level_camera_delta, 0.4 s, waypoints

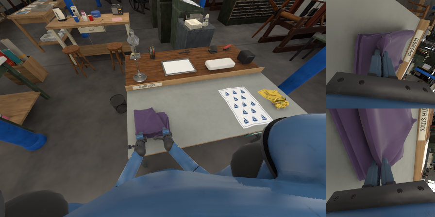R 8 876 388, -16 61 77, -13 -79 60, 11. L -185 875 348, -16 62 77, -13 -79 60, 7. Base. Head -11 55. Camera 1755, 0 82 57, 100 0 0

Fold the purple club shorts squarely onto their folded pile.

R502502496498500499495 L502502496500500500498 B500500500
